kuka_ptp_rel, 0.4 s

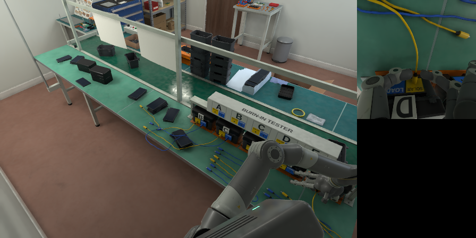R joints 85 69 -56 73 -84 -79 49, -177 -672 800, 15 -21 -97, 99 5 14, 17, tips 0 -21 157, 30 123 158, 0 19 160, -30 124 157. Torso joints 704. Base. Camera -42 220 1868, 49 -55 -68, -76 -65 -3

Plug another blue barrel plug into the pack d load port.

PTP_REL {A1 -1.22, A2 -1.59, A3 -0.56, A4 3.93, A5 0.14, A6 0.42, A7 -2.45}
GRIP(17.3)
